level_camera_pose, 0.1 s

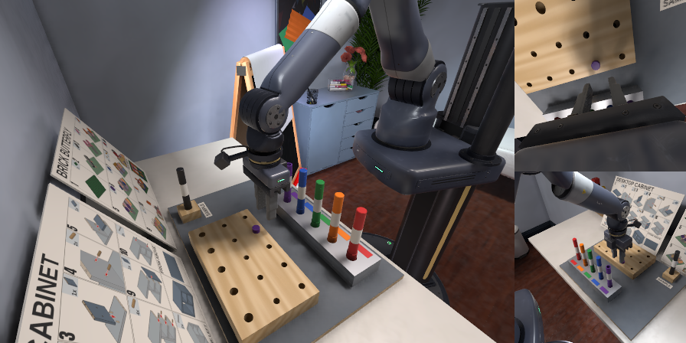R 8 371 450, 1 100 0, -50 0 86, 33. Base. Camera 471, -2 52 85, 100 3 0
R502593362501600500450500586033 B500500500

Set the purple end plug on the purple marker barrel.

R497599360500600500450500586033
